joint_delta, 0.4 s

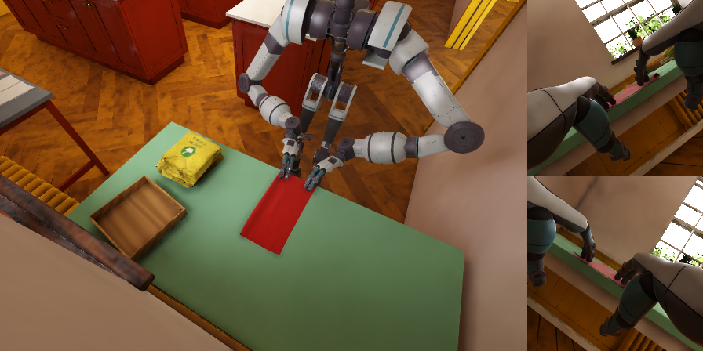R joints 25 32 -57 122 -52 -51 74, 533 23 -22, 65 16 -74, 72 18 67, 101, tips 21 -3 153, 30 119 155, 6 119 154. L joints 82 58 -124 126 -53 -73 120, 533 162 -24, 66 -16 -74, -72 17 -68, 101, tips 21 2 154, 30 -118 155, 6 -119 154. Torso joints 488. Base. Camera 1228 254 974, -51 -26 -82, -49 87 2

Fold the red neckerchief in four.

R492500499501490500503500t500500500i500500500m500500500 L495503499504497498498498t500500500i500502501m500502500 B500500500
